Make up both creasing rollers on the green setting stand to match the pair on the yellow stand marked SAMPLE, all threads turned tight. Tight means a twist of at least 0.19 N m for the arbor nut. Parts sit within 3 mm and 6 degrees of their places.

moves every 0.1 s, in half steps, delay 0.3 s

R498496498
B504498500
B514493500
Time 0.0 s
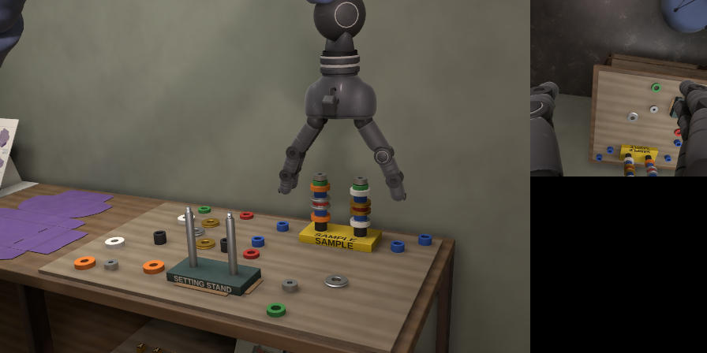C517 R528569463500600501407499537152t500408677i515590678m485590678e494429371

R498500502 B527487500
B537481500
B544478500
B545477500
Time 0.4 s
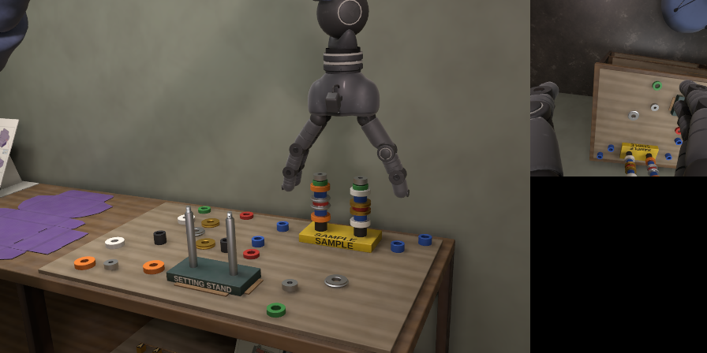C517 R532568467500600501407499537152t500408677i515590678m485590678e499429376

B542479500
B533484500
B521490500
B509495500
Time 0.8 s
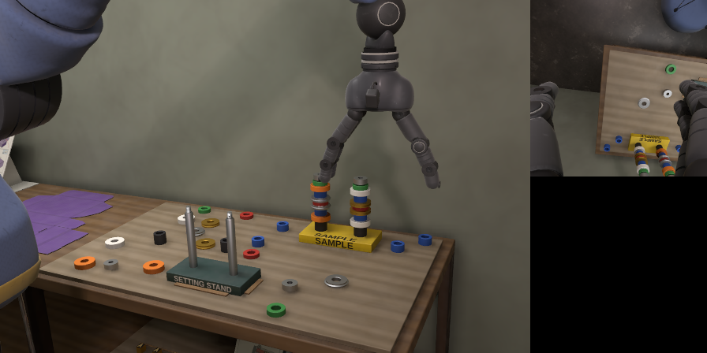C517 R550570482499600500407499537152t500408677i515590678m485590678e515429389

hold
hold
hold
hold
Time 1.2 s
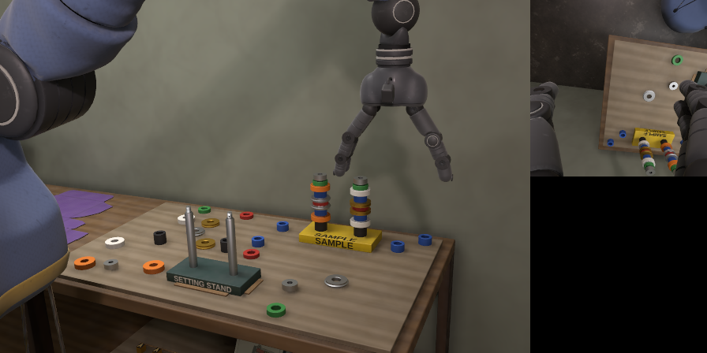C517 R552569485500600501407499537152t500408677i515590678m485590678e519428392

hold
hold
hold
hold
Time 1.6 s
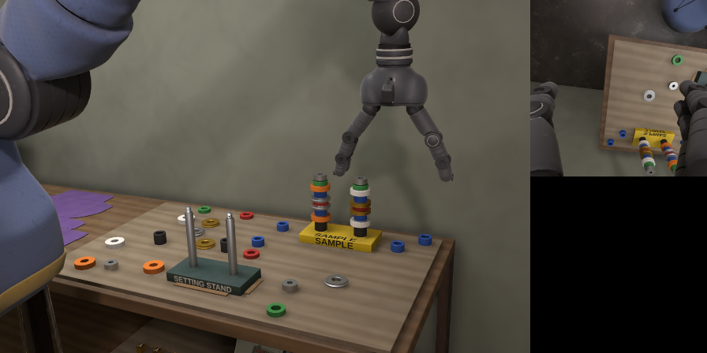C517 R553570486499600501407499537152t500408677i515590678m485590678e520429394

hold
hold
hold
hold
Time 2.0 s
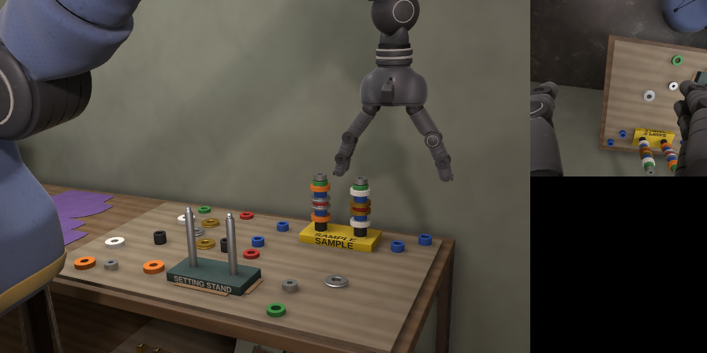C517 R553569485499600501407499538152t500408677i515590678m485590678e519429393

R496498499502500502500
R494500499
R494502499502500502500
R492502502505500503500
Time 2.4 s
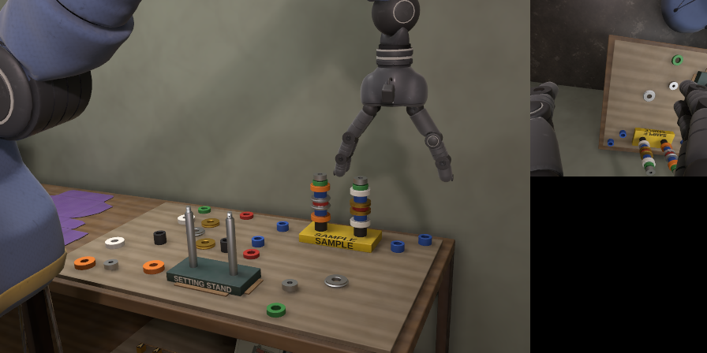C517 R553570485499600501407498538152t500408677i515590678m485590678e520429392

R493502504505502503500
R493504504505502503500
R491506504505500505500
R491506504507500505500
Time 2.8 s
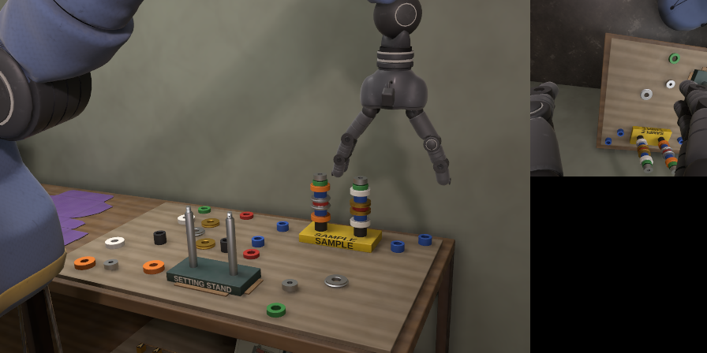C517 R552571486497600504408496538152t500408677i515590678m485590678e521431390

R489506506507500505500
R487506509507500507500e518534476
R487508509509502506500
R486510511510502508500
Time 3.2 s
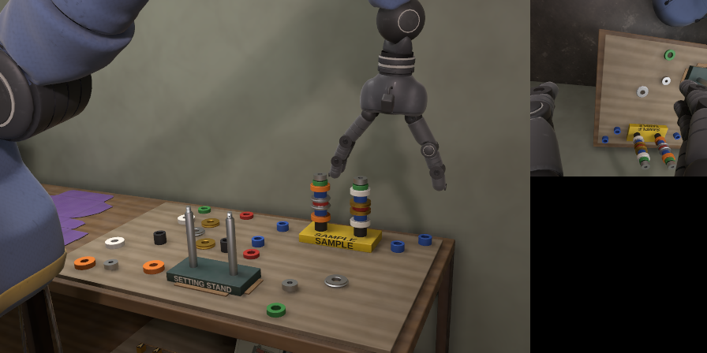C517 R550573487493599508408490538152t500408677i515590678m485590678e522435387

R484508511510500508500
R485508515510500508500e518542476
R483510516512500508500e519548474
R481512518512500510500e521552473
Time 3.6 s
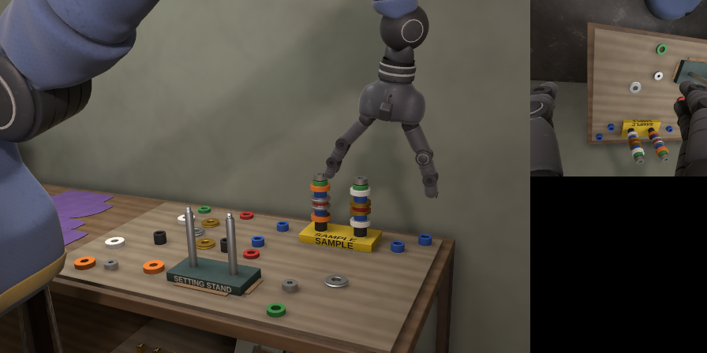C517 R548575490487598515409482537152t500408677i515590678m485590678e525442382

R480510520512498510500e520548476
R476510523514498509500e518550478
R475508527514500509500e518552478
R473508530514498511500e521556482
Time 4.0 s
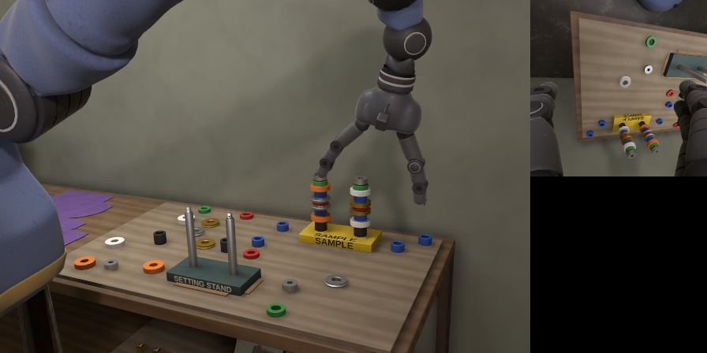C517 R544578495480595523410473535152t500408677i515590678m485590678e529452376

R473510530514498511500e521560484
R472508532514498511500e521560484
R468508535515498513500e522562487
R467504539515496513500e522564489
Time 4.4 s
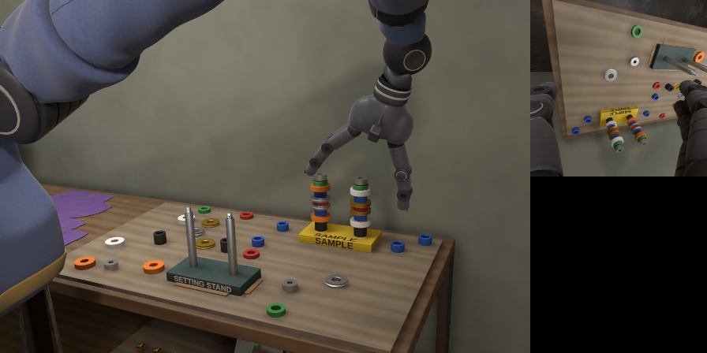C517 R539580501473591533412463531152t500408677i515590678m485590678e533463372

R465504541516496511500e521568492
R464502544516496511500e520564496
R462500544515496513500e521562502
R458500547515496513500e522566506
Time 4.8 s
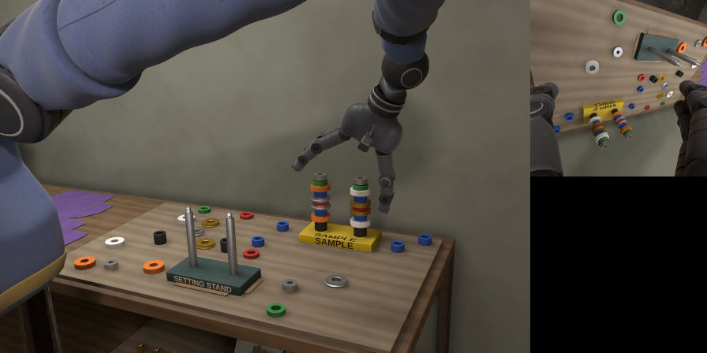C517 R532582510463583541416451524152t500408677i515590678m485590678e538476370

R457498549515494513500e522566508
R455498550515494513500e521564514
R455496552515494513500e520564520
R453494550513494514500e520560520
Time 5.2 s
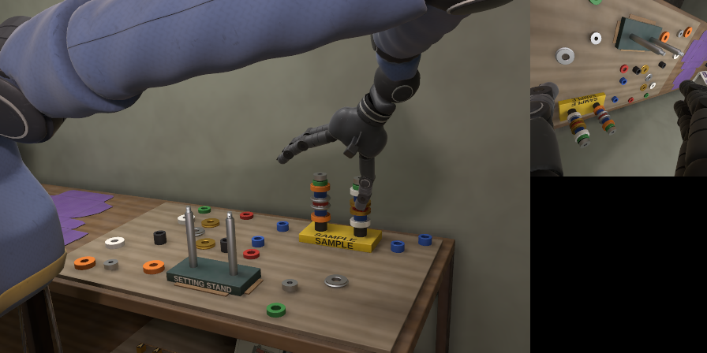C517 R524582521454575548420441515152t500408677i515590678m485590678e542491371

R451494550511494514500e522562526
R449494553511494514500e519560535
R447496553509494515500e520558539
R445496552507496513500e520558539
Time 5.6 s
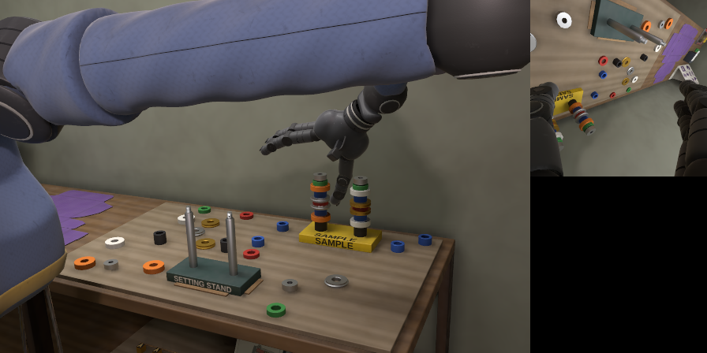C517 R514581532444565552427432505152t500408677i515590678m485590678e547505376

R445494554505496513500
R443498552501494514500
R443502550498494513500
R442502548496496511500e518542560
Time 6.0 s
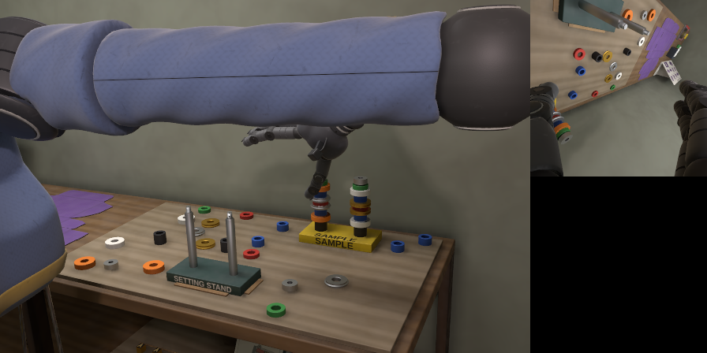C517 R502580544436556552434425499152t500408677i515590678m485590678e552518386

R442502546494496509500e517536566
R438500547494494509500e514534569
R436502547491494508500e513532575
R436502547489494506500e512524581
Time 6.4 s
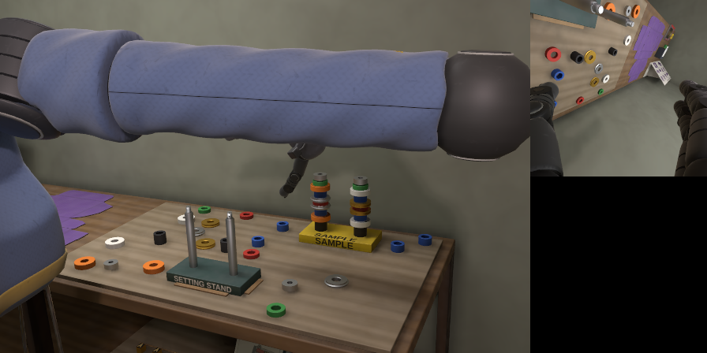C517 R490581555429552548441420499152t500408677i515590678m485590678e556528401

R436502545489494506500e510518582
R433498542489494504500e505518578
R434498539488494502500e503514579
R434496538488492500500e503504585
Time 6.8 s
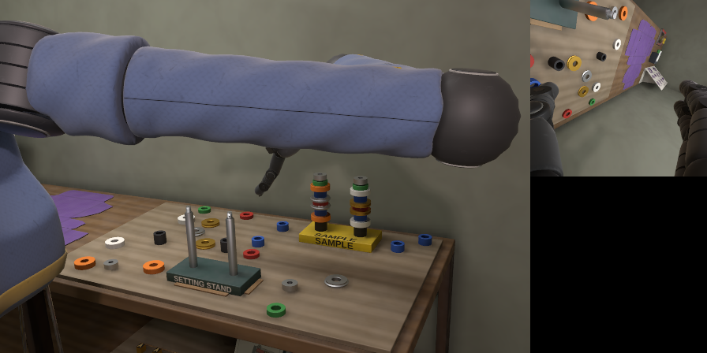C517 R476582565424551540445416503152t500408677i515590678m485590678e558534419

R432494538487492498500e501494589
R432494538489492496500e497492586
R433494534489494496500e496486584
R434492529487494494500e492484583
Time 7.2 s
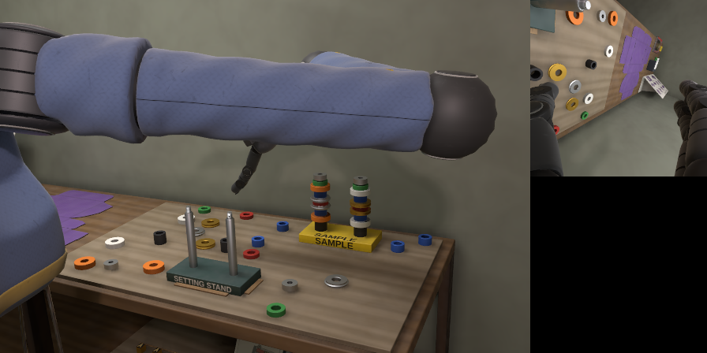C517 R462582573421554531446416508152t500408677i515590678m485590678e559535438

R438492527489494494500e492476583
R440492526488492492500e488468586
R443492523488494490500e486468582
R445490523489494488500e481468579
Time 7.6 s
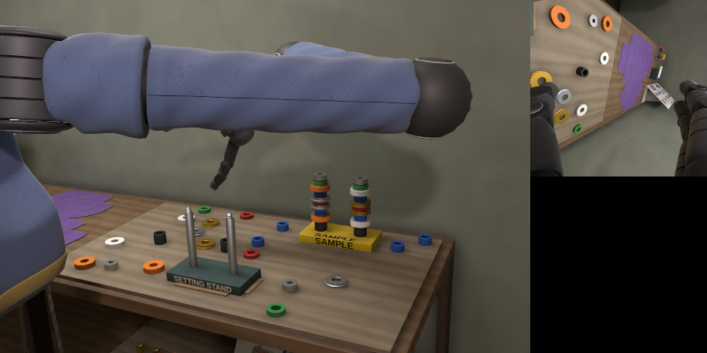C517 R448581580422559522442419512152t500408677i515590678m485590678e557531457

R447492521489494488500e479462578
R449494518489496486500e481456577
R452492516489496486500e477450572
R456492515491496485500e474448566
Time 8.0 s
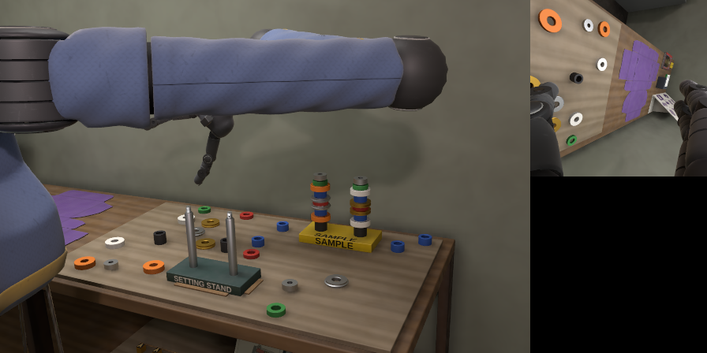C517 R437581585426566513436425516152t500408677i515590678m485590678e553524475

R460492514491498484500e474446564
R465492511490498482500e470446563
R467490511492498481500e469446559
R472494512495500483500e465446552
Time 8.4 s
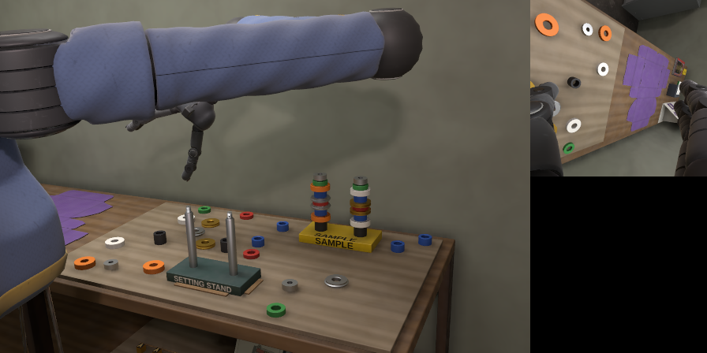C517 R428580588434574506428434520152t500408677i515590678m485590678e547512490

R476492511495500483500e463444550
R479492508494500481500e463444548
R482492510494500481500e460442547
R484492509494502481500e460442543
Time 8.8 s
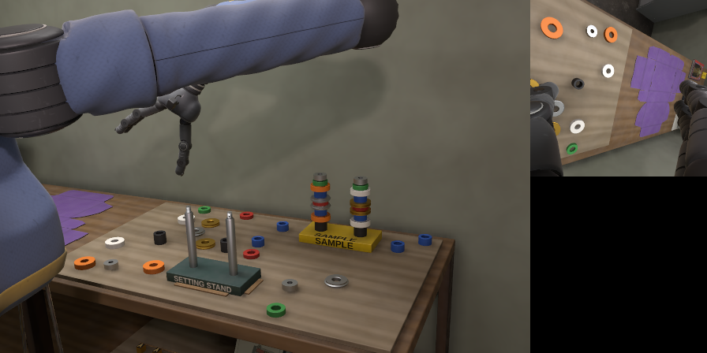C517 R423579591444583501420445523152t500408677i515590678m485590678e540500503

R485492509496502480500e461446538
R489490506498502480500e461444532
R493490505498502482500e461444528
R495488507497504482500e461448528
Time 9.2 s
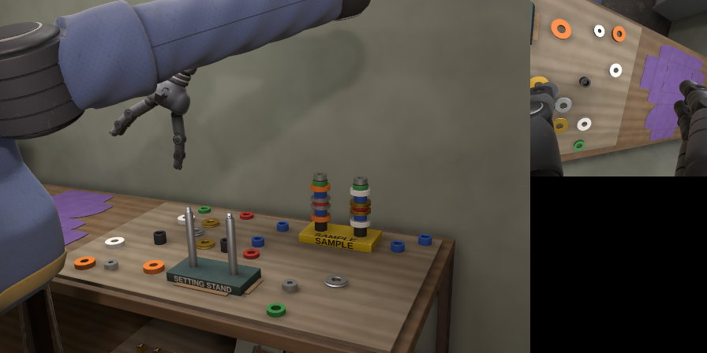C517 R420578593456590498413458526152t500408677i515590678m485590678e531487512

R496490509497504482500e462452526
R497490507498504482500e460454524
R499488506500502482500e463454520
R501488506501504484500e465458517
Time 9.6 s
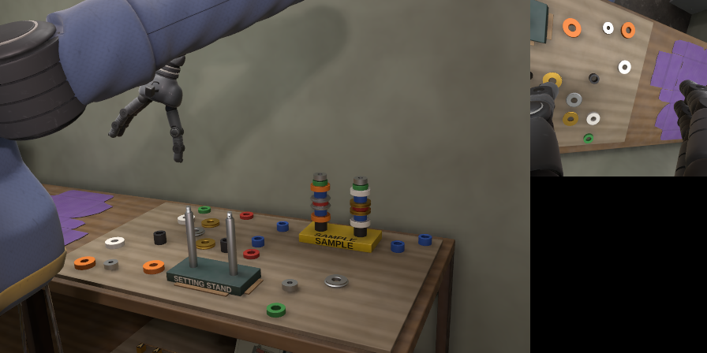C517 R420577595468595497409470529152t500408677i515590678m485590678e522476518

R501488506499504486500e464460515
R503488505499504486500e464462515
R501488506501504485500e468466512
R503488505501504485500e468468512
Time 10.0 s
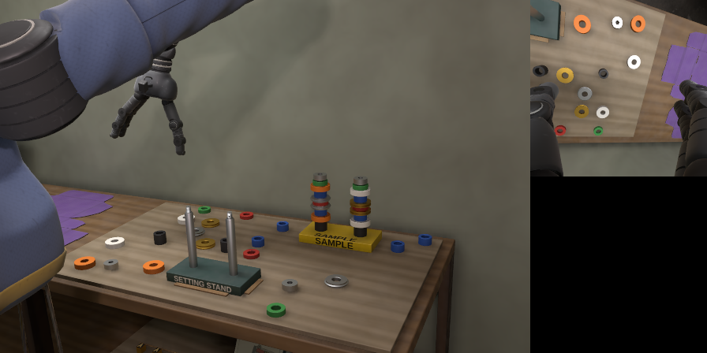C517 R421575596479598498407481531152t500408677i515590678m485590678e514466521

R503488504500502488500e471472510
R503486505502502489500e473472507
R503490504502504489500e475476507
R503490504500504490500e477480509
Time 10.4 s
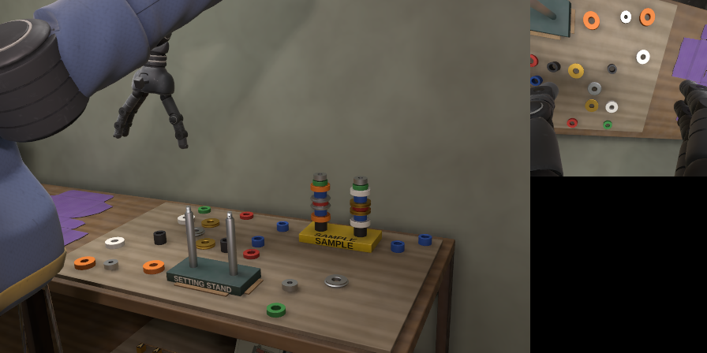C517 R423573598488599498406490534152t500408677i515590678m485590678e507458523

R503490504500502492500e481484506
R502490502500502492500e483486505
R502492500501502494500e487488505
R500492502501502496500e489490504
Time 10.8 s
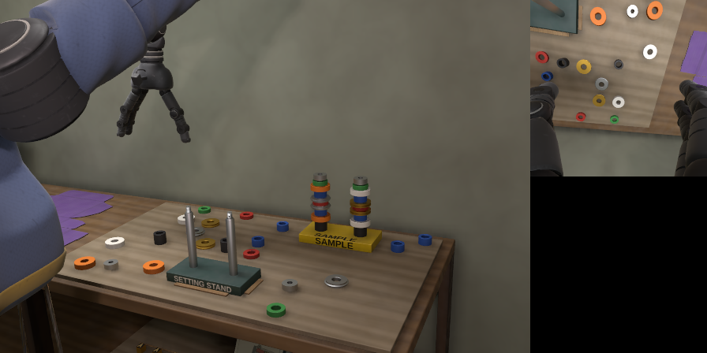C517 R424571599495600499407496536152t500408677i515590678m485590678e502453524

R500494500501502496500
R498494500
R498496500500500498500
R498498498500500498500
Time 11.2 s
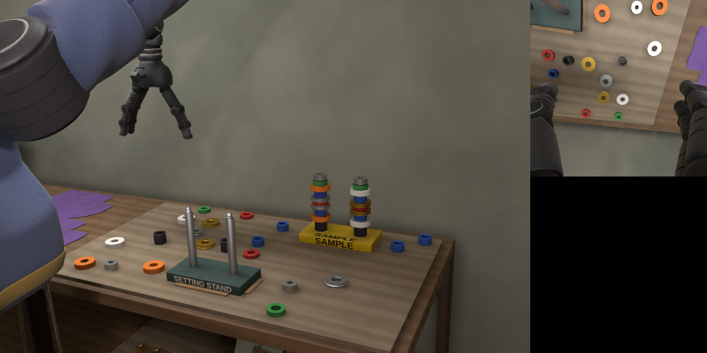C517 R425570600499600500407499537152t500408677i515590678m485590678e500450525

hold
hold
hold
hold
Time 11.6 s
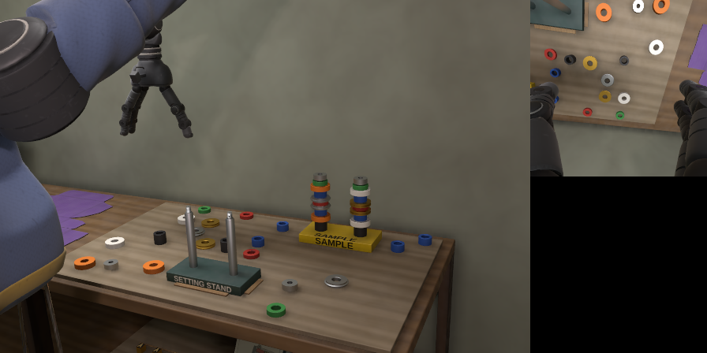C517 R425570600500600500407500538152t500408677i515590678m485590678e499449525

R496496499
R494494499
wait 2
Rt500501500i500499500m500499500
R495500497502500500500t500509500i500491500m500491500
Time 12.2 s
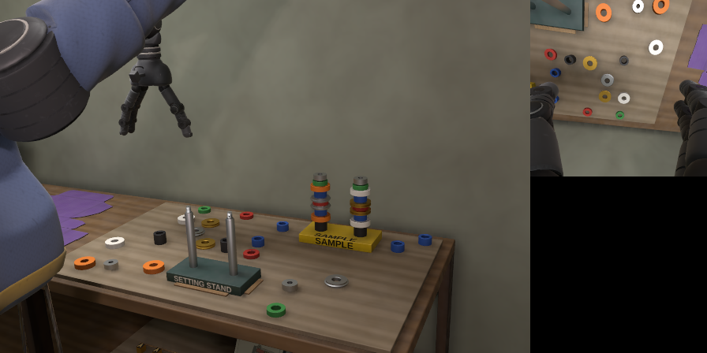C517 R425569600500600500407500538152t500408677i515590678m485590678e499449525

R493504497t500512500i500488500m500488500
R492520500504500497500t500511499i500489499m500489499
R488538500505500497500t500508499i500490499m500490499
R488552500509500496500t500506500i500489500m500489500e502528518
R490558500511500496500t500506500i500488500m500488500e501528516
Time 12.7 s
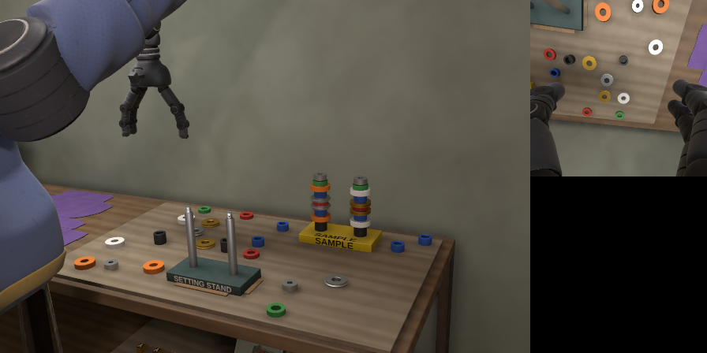C517 R424571600501600501407500538135t500420677i515578678m485578678e499450526

R491560496511500496500t500506500i500488500m500488500e502532518
R491558496513500495500t500507500i500488500m500488500e504534520
R491558498515500495500t500508500i500488500m500488500e502534520
R491562498515500493500t500509500i500488500m500488500e498536523
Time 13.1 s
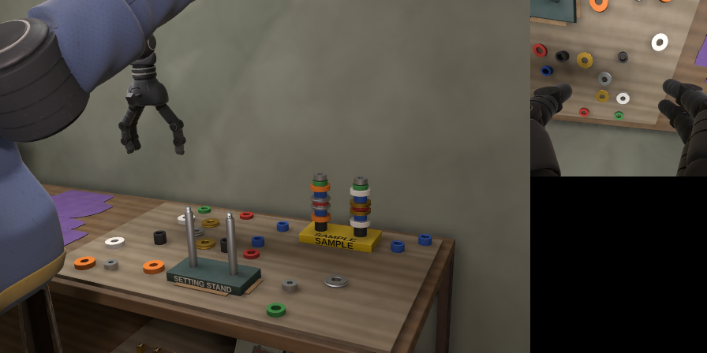C517 R423584600503600508407500538113t500428677i515564678m485564678e498456530

R491560498515498493500t500509500i500488500m500488500e496536523
R491560496515500495500t500509500i500488500m500488500e496536523
R493560495515500495500t500510500i500488500m500488500
R493560497515500493500t500510500i500488500m500488500
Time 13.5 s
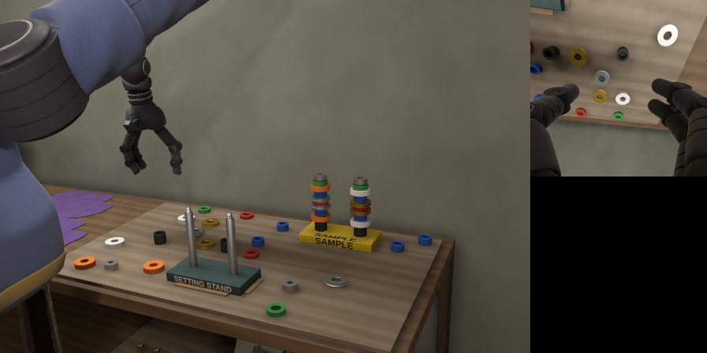C517 R422598600508598518407500537088t500439677i515549678m485549678e497462535

R493560497513500493500t500511500i500495500m500495500
R493560497513500495500t500512500i500495500m500495500e487544527
R495560497513500495500t500512500i500496500m500496500e489542525
R495560495513500495500t500507500i500499500m500499500e491546524
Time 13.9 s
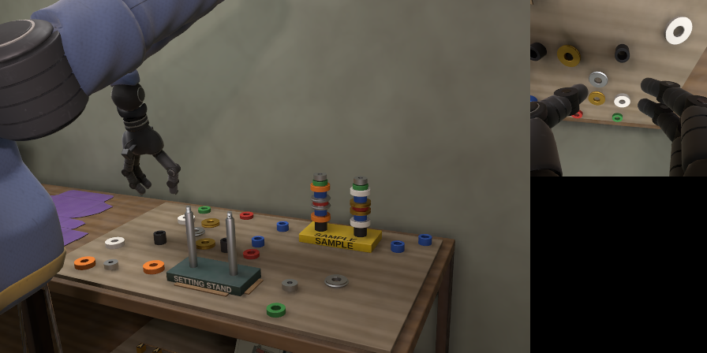C517 R421612600512595528407500538063t500451677i515536678m485536678e494471541

R495556497511500496500t500505499i500494499m500494499
R497554496507500496500t500503500i500499500m500499500
R495540497505498497500t500505499i500497499m500497499
R495526497t500511498i500493499m500493499
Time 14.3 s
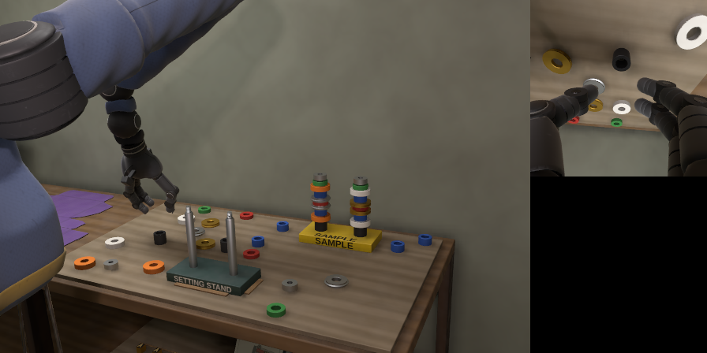C517 R420625600515592537407500538048t500462677i515533678m485533678e491480547

R498510498502500500500t500501500i500500501m500500501
Rt500498501i500503501m500503501
hold
R498498498
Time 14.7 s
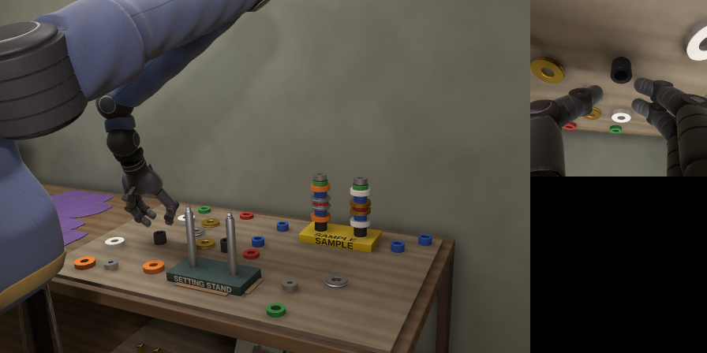C517 R420632600516591539407500537035t500470675i515528677m485528677e490485549

R498502498
R496524499e492520510
R494544499t500504500i500496500m500496500
R494548499t500511500i500489500m500489500
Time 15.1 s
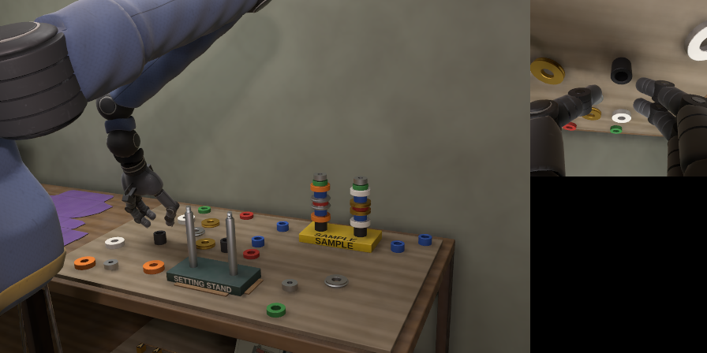C517 R420632600515591539407500537043t500466677i515532678m485532678e490486549

R498538498502500498500t500505499i500496499m500496499e509554506
R499520496t500502500i500498500m500498500e513542502
R497504496t500504500i500495500m500495500
Rt500504500i500496500m500496500
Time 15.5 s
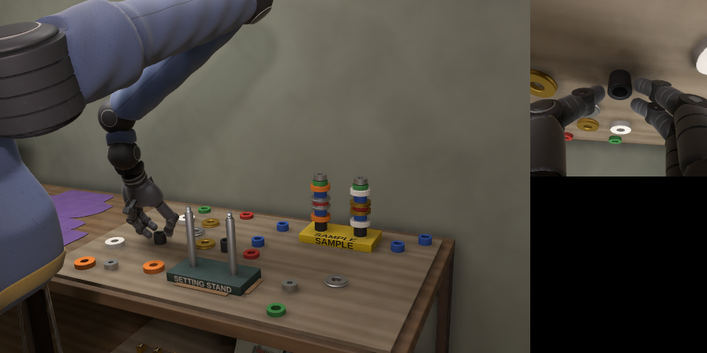C517 R420642600516591539407500537029t500474676i515525678m485525678e489494552

R496498499t500504500i500495500m500495500
Rt500505498i500496498m500496498
Rt500514495i500490496m500490496
R498494500t500521491i500484494m500484494
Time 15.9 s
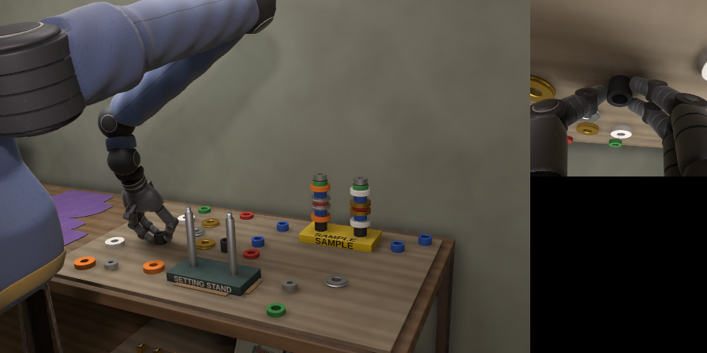C517 R420642600516590540407501537026t500475677i515523678m485523678e490496552

R500470498500498500500t500521492
R504442491500494500500t500521492i500484495m500484495
R519420474500488500500m500483494e548440454
R533412459500480500500i500483494e572428431
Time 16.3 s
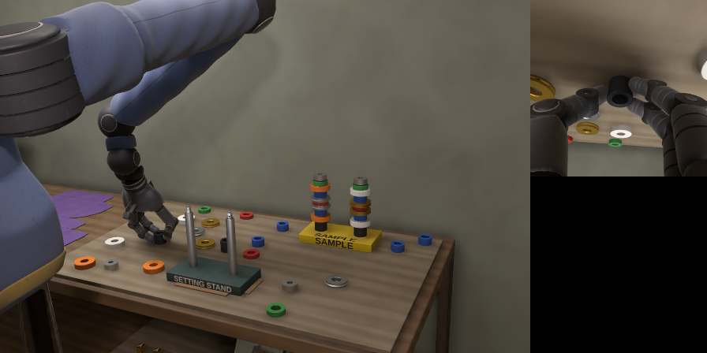C517 R420640600516590540407500537023t500477676i515522677m485522678e490495551

R544412446500474500500e590436411
R551422439498472500500e602448396
R555428436498470500500e607460383
R555434436500468500500e607472373
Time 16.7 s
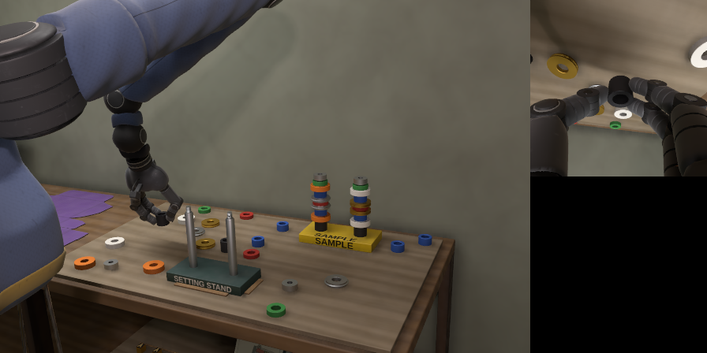C517 R427623592511590542403500524023t500477676i515522678m485523678e504480538

R553440437500468500500e605484363
R553444437498468500500e602492354
R553450437498470500500e593502351
R553454439498470500500e586510346
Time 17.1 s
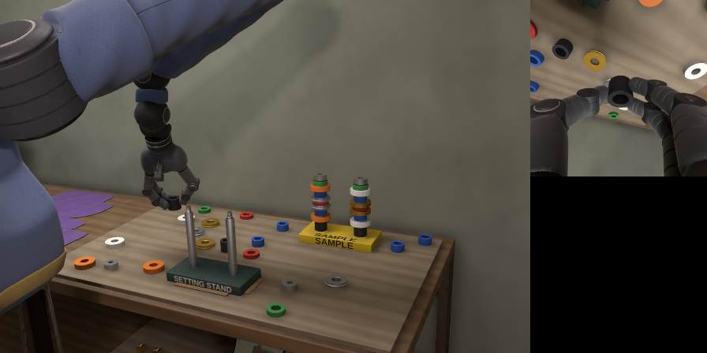C517 R439608579501590543400501500023t500477676i515522678m485523678e526472512

R553456439500470500500e577518342
R553458439500470500500e566524340
R555460436498470500500e558532338
R556466434498472500500e549540337
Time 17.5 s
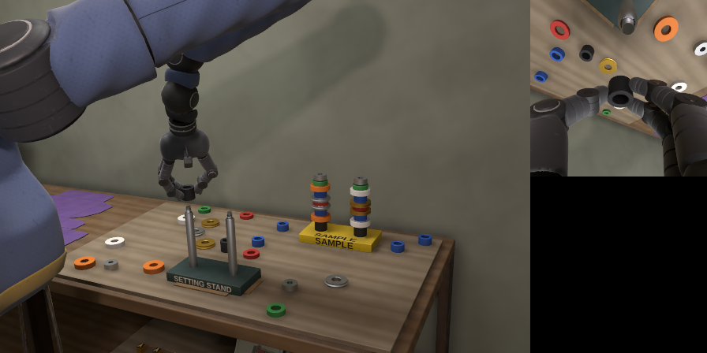C517 R451598565491590542403501478023t500477676i515522678m485523678e543473480

R558472431500474500500e539548337
R559482429500476500500e528558344
R561496429498478500500
R553514439498482500500
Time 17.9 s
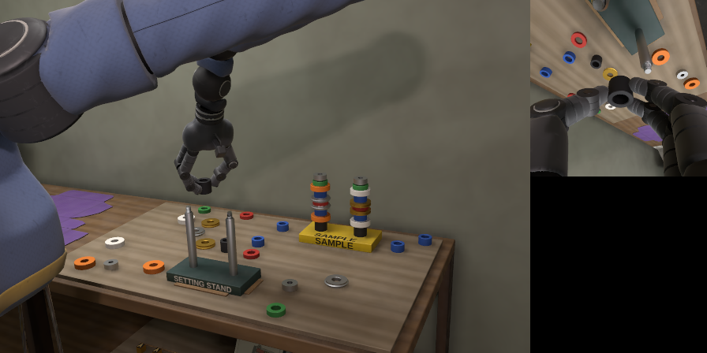C517 R464591551482590539410501457023t500477676i515522678m485523678e554480445

R533534461498488498500e510572429
R515536483498494498500e506552470
R503522495
hold
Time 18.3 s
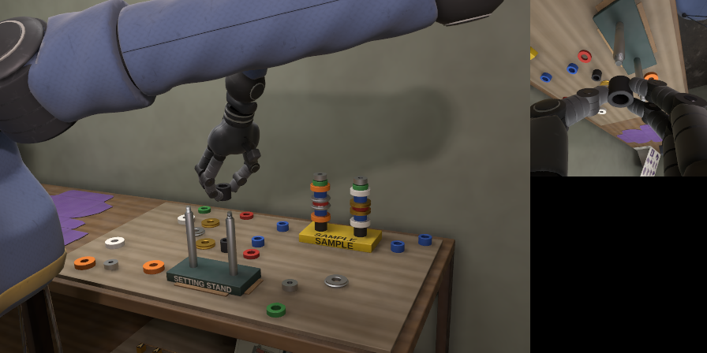C517 R475594538476590537416500445023t500477676i515522678m485523678e557495422

hold
hold
hold
R501500496
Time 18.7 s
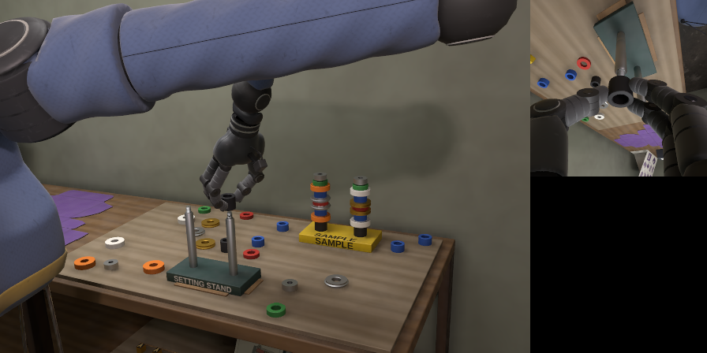C517 R476597538476590536417500445023t500477676i515522678m485523678e558497421

R503504493e500522482
R501510496t500519492m500483494e503530483
R498518498e504530489
R498526498e503532493
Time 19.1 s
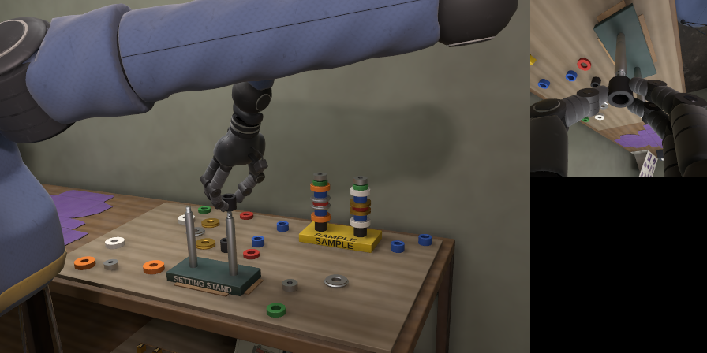C517 R477597537476590535417500445023t500477676i515522678m485523678e558499420

R498534498e503534493
R498550500e504532497
R498564500
R498582498
